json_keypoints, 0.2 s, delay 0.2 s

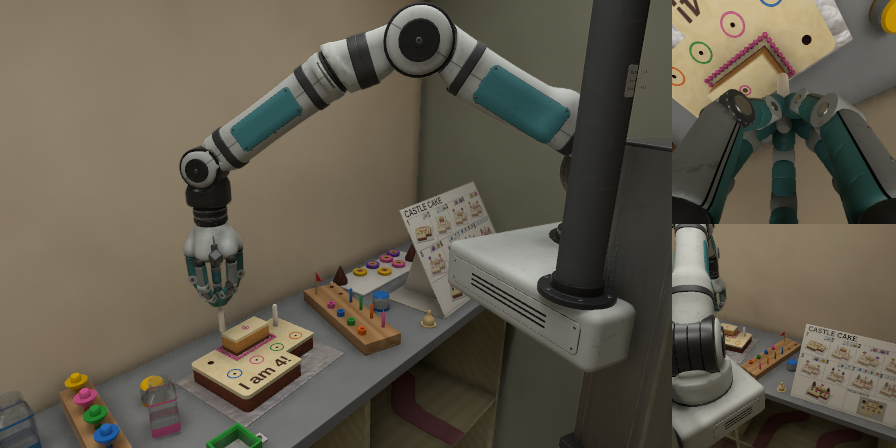R 410 554 1026, 0 0 -100, 88 48 0, 5, tips 0 -9 146, 9 -3 147, 6 9 147, -7 10 147, -11 -3 146. Camera -439 674 1441, 87 -37 -31, -40 -92 -1
{"arm": {"points": [409.4, 553.9, 1145.7, 398.5, 547.4, 1025.7, 420.8, 559.7, 1025.7], "thumb": [0.0, -9.3, 146.5], "index": [8.9, -2.5, 147.1], "middle": [6.3, 8.9, 146.8], "ring": [-7.2, 9.6, 146.7], "little": [-10.6, -3.2, 146.3]}}

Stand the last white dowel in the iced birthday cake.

{"arm": {"points": [390.4, 582.3, 1125.6, 380.2, 576.9, 1005.6, 400.7, 588.2, 1005.6], "thumb": [0.0, 6.5, 136.7], "index": [-13.5, 4.6, 131.0], "middle": [-7.2, -9.7, 131.3], "ring": [6.4, -9.0, 132.1], "little": [8.4, 3.7, 132.4]}}
